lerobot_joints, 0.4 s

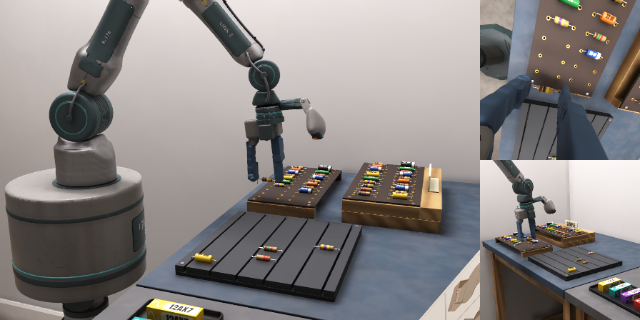R joints 10 22 117 -4 33 106, 518 -93 70, 12 -6 -99, 91 -39 13, 49. Torso joints 161. Camera 392 -1283 394, 3 97 -23, 100 -3 -1
{"j1.pos": 9.7, "j2.pos": 22.3, "j3.pos": 117.4, "j4.pos": -4.1, "j5.pos": 33.1, "j6.pos": 106.5, "grip.pos": 55, "t1.pos": 161.0}

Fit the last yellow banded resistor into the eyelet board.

{"j1.pos": 1.4, "j2.pos": 26.7, "j3.pos": 113.8, "j4.pos": -5.1, "j5.pos": 32.7, "j6.pos": 115.7, "grip.pos": 48, "t1.pos": 161.0}
